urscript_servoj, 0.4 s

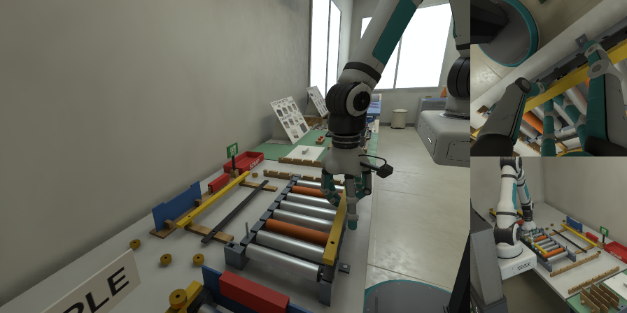R joints -47 24 125 -2 34 49, 342 299 110, -2 -5 -100, 100 0 -2, 13, tips 0 -16 145, 89 -29 145, 8 11 145, -8 11 145, -96 -31 143. Torso joints 717. Base. Camera 294 873 421, 50 -81 -31, -86 -50 -8
servoj([-0.8229, 0.4218, 2.1815, -0.0286, 0.5859, 0.8480])
rq_move(234)
set_thumb([0.000, -0.016, 0.145])
set_index([0.089, -0.029, 0.145])
set_middle([0.008, 0.011, 0.145])
set_ring([-0.008, 0.011, 0.145])
set_little([-0.096, -0.031, 0.143])
set_torso([0.717])
set_base([0.000, 0.000, 0.0000])

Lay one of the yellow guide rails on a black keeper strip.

servoj([-0.8246, 0.4206, 2.1861, -0.0278, 0.5826, 0.8493])
rq_move(237)
set_thumb([0.000, 0.012, 0.124])
set_middle([0.009, -0.011, 0.134])
set_ring([-0.009, -0.011, 0.134])
set_base([0.000, 0.000, -0.0001])
